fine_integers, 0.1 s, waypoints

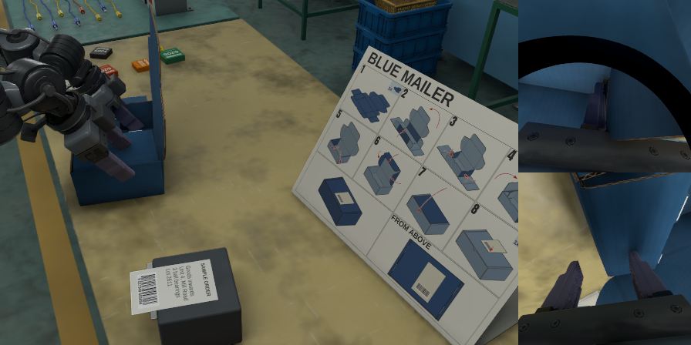R 611 -128 947, 48 22 -85, -3 97 23, 64. L 627 109 871, 56 2 -83, -4 100 0, 7. Base. Camera 691 -920 1489, 16 78 -60, 98 -20 0
61146,-12786,94744,382,26170,3225,6372,62740,10879,87104,-477,25411,139,656,0,0,0

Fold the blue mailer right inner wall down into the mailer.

61383,-11395,93865,277,25630,2793,6368,62503,10947,86023,-299,25320,55,0,-1,5,-2
